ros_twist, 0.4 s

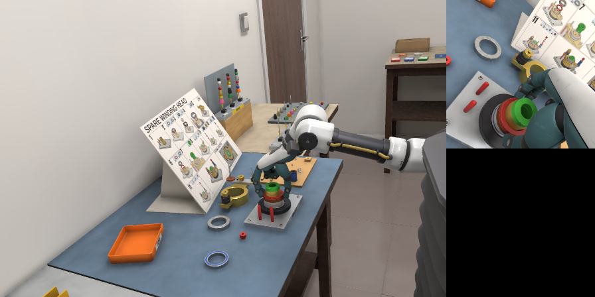R 465 -311 61, 1 0 -100, 99 -12 1, 51, tips 15 13 125, 24 79 126, 6 79 126, -10 40 66, -21 39 60. Base. Camera 249 582 567, 33 -87 -37, -94 -31 -13

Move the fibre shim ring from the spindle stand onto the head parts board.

twist: {linear: {x: 0.000, y: 0.000, z: -0.001}, angular: {x: 0.00, y: 0.00, z: 0.00}}
gripper: {position: 0.035}
thumb: {thumb_x: 0.001, thumb_y: 0.017, thumb_z: -0.002}
index: {index_x: 0.001, index_y: 0.012, index_z: -0.002}
middle: {middle_x: 0.000, middle_y: 0.007, middle_z: -0.001}
ring: {ring_x: 0.000, ring_y: -0.001, ring_z: -0.007}
little: {little_x: 0.003, little_y: 0.000, little_z: -0.007}
cmd_vel: {linear: {x: 0.000, y: 0.000}, angular: {z: 0.000}}
